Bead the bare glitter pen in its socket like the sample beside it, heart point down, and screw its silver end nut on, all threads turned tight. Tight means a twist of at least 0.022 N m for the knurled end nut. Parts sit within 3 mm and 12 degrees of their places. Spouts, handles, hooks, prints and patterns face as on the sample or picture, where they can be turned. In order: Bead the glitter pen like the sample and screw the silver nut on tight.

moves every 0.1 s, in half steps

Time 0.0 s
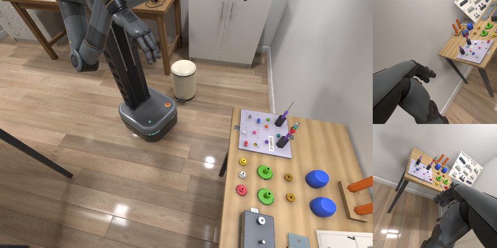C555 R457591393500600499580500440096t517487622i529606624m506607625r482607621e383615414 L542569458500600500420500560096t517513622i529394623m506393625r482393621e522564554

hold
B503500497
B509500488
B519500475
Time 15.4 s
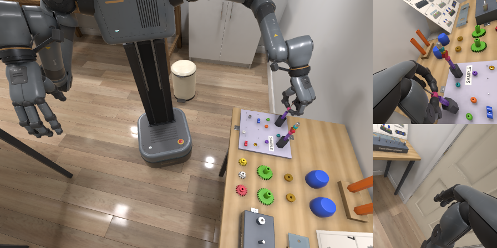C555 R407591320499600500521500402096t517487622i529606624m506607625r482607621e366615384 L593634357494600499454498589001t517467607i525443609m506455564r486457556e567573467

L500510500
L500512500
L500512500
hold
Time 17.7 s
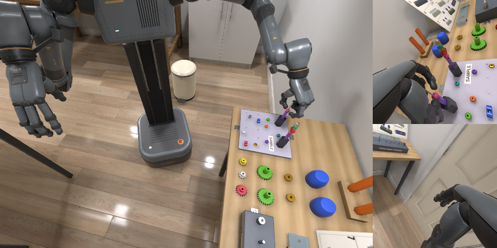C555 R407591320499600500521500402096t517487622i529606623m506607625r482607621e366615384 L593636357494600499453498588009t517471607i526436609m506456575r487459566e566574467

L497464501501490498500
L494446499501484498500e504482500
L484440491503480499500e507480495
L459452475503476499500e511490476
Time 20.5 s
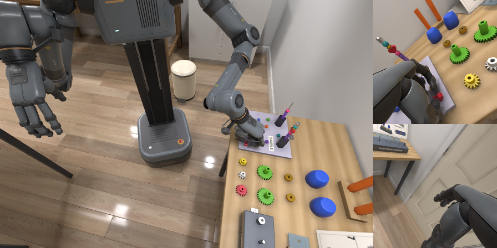C555 R407591320499600500521500402096t517487622i529606624m506607625r482607621e366615384 L553655332500600500403500525009t517471607i526436609m506456575r487459566e556600425

L500524500
L499514502
L499506502
hold
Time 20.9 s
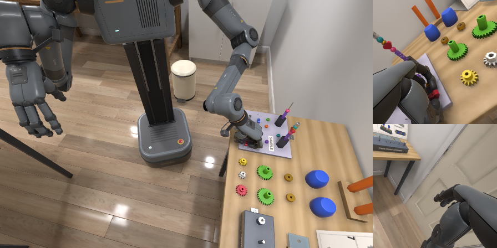C555 R407591320499600500521500402096t517487622i529606623m506607625r482607621e366615384 L553658332500600500403500525009t517471607i526436609m506456575r487459566e556601426

hold
L500500500
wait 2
Lt500496500i500505500
hold
Lt500496500
Li500505500
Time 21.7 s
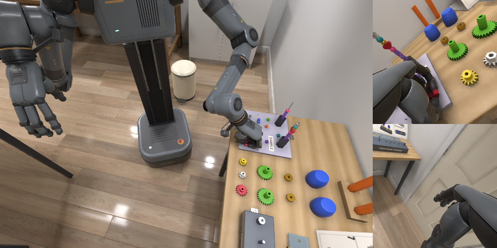C555 R407591320499600500521500402096t517487622i529606623m506607625r482607621e366615384 L553658332500600500403500525003t517468607i525441609m506456575r487459566e556601426

Lt500498500i500505500
Lt500498500
Lt500501500i500500499
Lt500499498i500502498m500500499r500500499
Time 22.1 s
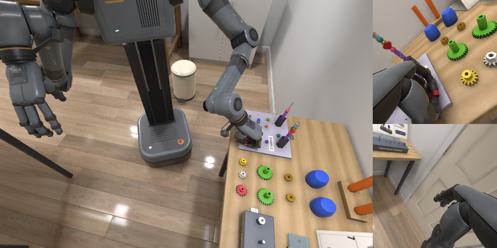C555 R407591320499600500521500402096t517487622i529606623m506607625r482607621e366615384 L553658332500600500403500525000t517467608i525444609m506456575r487459566e556601426

Lt501497498i500503498m500500497r500500497
hold
Lt501496499i500504499m500500497r500500497
Lm500500497r500500497
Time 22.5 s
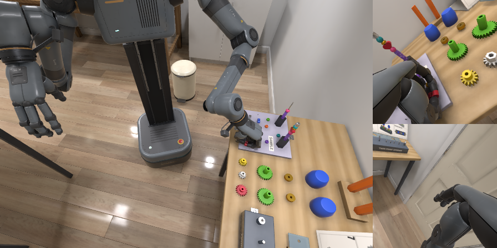C555 R407591320499600500521500402096t517487622i529606624m506607625r482607621e366615384 L553658332500600500403500525000t517466607i525445608m506456572r487459564e556601426

Lt501496499m500500497
Li500504498m500500497r500500497
Lt501495499m500500497r500500497
L500496500m500500497
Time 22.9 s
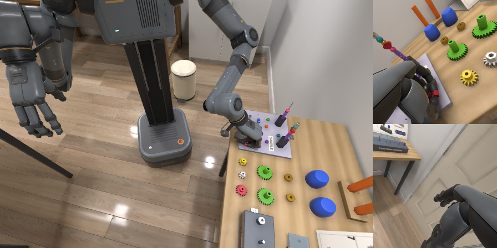C555 R407591320499600500521500402096t517487622i529606623m506607625r482607621e366615384 L553658332500600500403500525000t517466607i525445609m506456568r487459560e556601426

L500490500m500500497r500499497
L505478503
L512464507498500499500m500499498
L522454514e523476515
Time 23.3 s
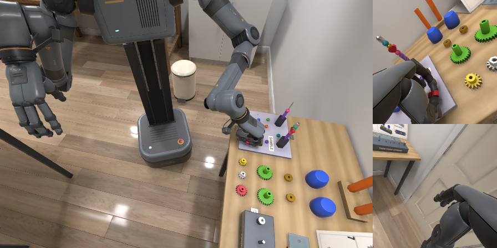C555 R407591320499600500521500402096t517487622i529606624m506607625r482607621e366615384 L554653333500600500403500525000t517466607i525445609m506456565r487458557e557600427

L534446521499500497500m500499498r500499499
L547442531
L557442537498500499500
L563442539498500499500
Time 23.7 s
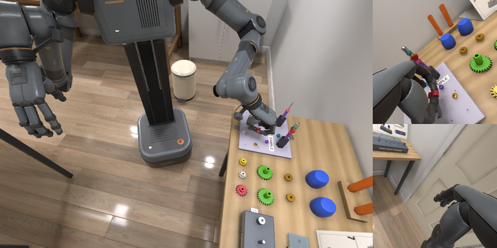C555 R407591320499600500521500402096t517487622i529606623m506607625r482607621e366615384 L564641339501600499403502525000t517466607i525445609m506455563r486457556e563593434

L563442539499500497500
L564444540499500497500e525446550
L563444539499500497500e522444551
L564444540497500496500e517444551
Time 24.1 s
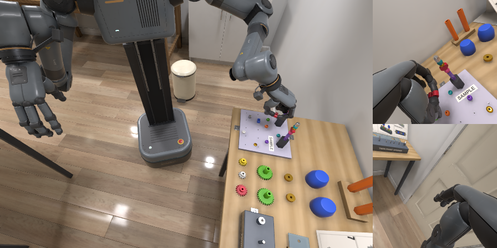C555 R407591320499600500522500402096t517487622i529606624m506607625r482607621e366615384 L578629347503600497403504525000t517466607i525445609m506455563r486457556e569582445

L564444540
L557450537499500497500
L545458530
L532470520499500497500
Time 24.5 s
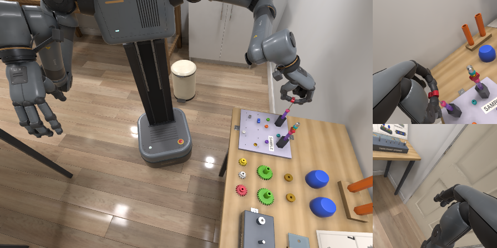C555 R407591320499600500522500402096t517487622i529606623m506607625r482607621e366615384 L589619355505600496403505525000t517466607i525445609m506455563r486457556e570573455

L523480513
L512492507
L505496503
hold
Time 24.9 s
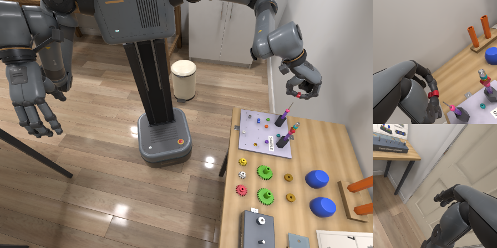C555 R407591320499600500521500402096t517487622i529606623m506607625r482607621e366615384 L593616357506600496403506525000t517466607i525445609m506455563r486457556e570571457

hold
hold
L500504500500494500500
L499508502500482500500
L499510502500472500500
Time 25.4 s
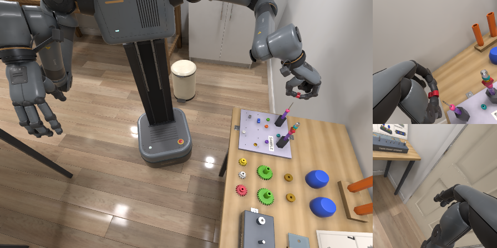C555 R407591320499600500521500402096t517487622i529606624m506607625r482607621e366615384 L593617357506600496402506517000t517466607i525445609m506455563r486457556e570572456

L500510500500470500500
L500510500501470498500
L497512501501470498500e500514470
L499512502500476500500
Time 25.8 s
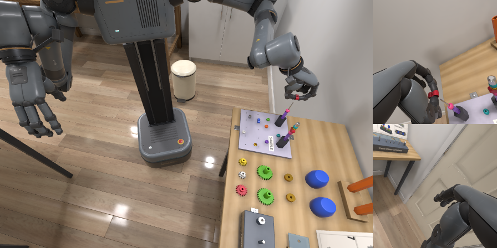C555 R407591320499600500521500402096t517487622i529606624m506607625r482607621e366615384 L593619357507600498400507497000t517466607i525445609m506455563r486457556e570576449

L499510502
L499510502
L500510500500500500500
L500512500
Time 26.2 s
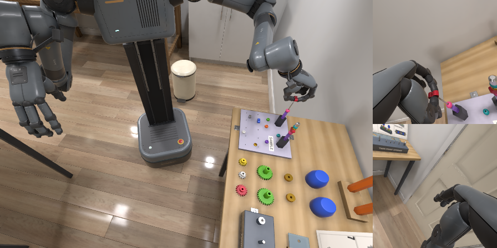C555 R407591320499600500521500402096t517487622i529606624m506607625r482607621e366615384 L593621358507600498401507492000t517466607i525445609m506455563r486457556e570577448

L500512500
L500512500
L500510500
L500510500
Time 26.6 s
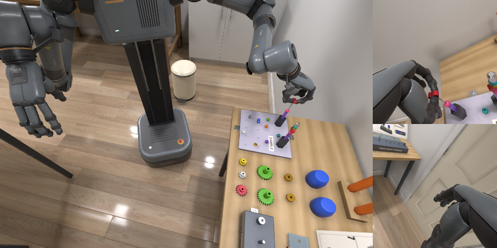C555 R407591320499600500521500402096t517487622i529606624m506607625r482607621e366615384 L593624357507600498401507492000t517466607i525445609m506455563r486457556e570578448

L500510500
L500512500497500501500
L500512500495500502500
L499512502495500502500
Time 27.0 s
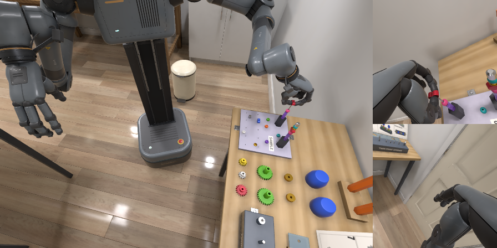C555 R407591320499600500521500402096t517487622i529606623m506607625r482607621e366615384 L593627357506600496401506491000t517466607i525445609m506455563r486457556e569579449

L499510502495500502500
L500510500495500502500
L500510500495502502500
L500510500495502502500
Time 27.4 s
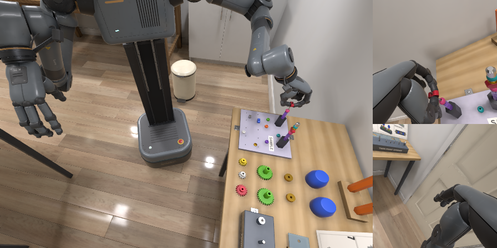C555 R407591320499600500521500402096t517487622i529606623m506607625r482607621e366615384 L593629357505600492400504492000t517466607i525445609m506455563r486457556e569580451

L500512500497500501500
L500512500
L501512498
L501510498
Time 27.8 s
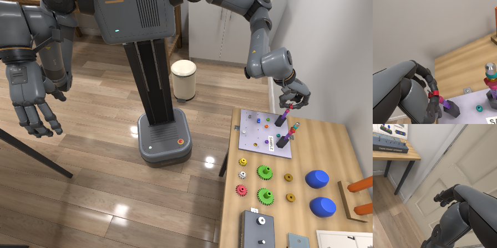C555 R407591320499600500521500402096t517487622i529606624m506607625r482607621e366615384 L593631357505600491400504492000t517466607i525445609m506455563r486457556e568581451

L500510500
L499510502
hold
L500502500
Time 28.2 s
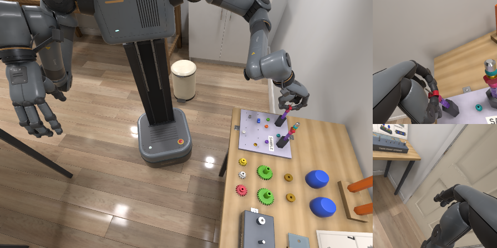C555 R407591320499600500521500402096t517487622i529606623m506607625r482607621e366615384 L593633357505599491400504492000t517466607i525445609m506455563r486457556e568582451

hold
hold
Lt501497499i500503499
Lt500499500i500501500
Lt500501500i500499500
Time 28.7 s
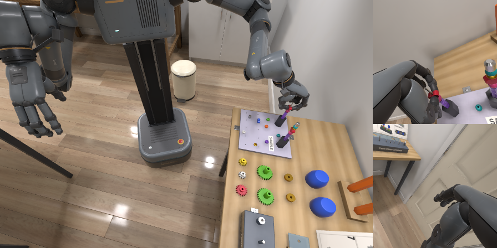C555 R407591320499600500521500402096t517487622i529606623m506607625r482607621e366615384 L593633357505600491400504492000t517466608i525444609m506455563r486457556e568582451

Lt500502500i500498500
Lt500502500
Lt500503500i500497500
Lt500506500i500493500m500501503r500501503
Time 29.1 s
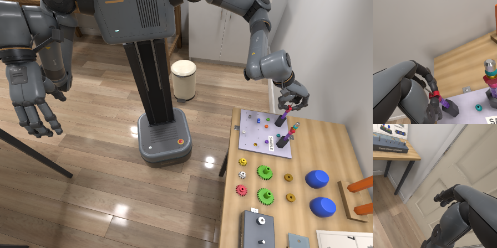C555 R407591320499600500521500402096t517487622i529606623m506607625r482607621e366615384 L593633357505600491400504492004t517469607i525442609m506455563r486457556e568582451

Lt501504500m500500506r500502506
Lm500500506r500503507
Lm500500506r500502506
Lm500500505r500500505
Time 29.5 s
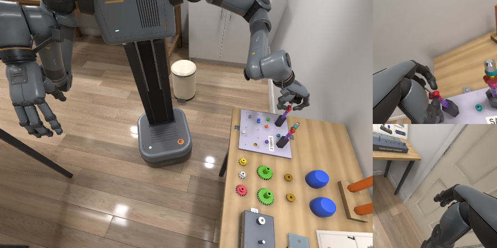C555 R407591320499600500521500402096t517487622i529606624m506607625r482607621e366615384 L593633357505600491400504492010t518472607i525436609m506456570r487460564e568582451

Lm500501505
hold
Lr500500501
Lm500500501
L500496500500502500500
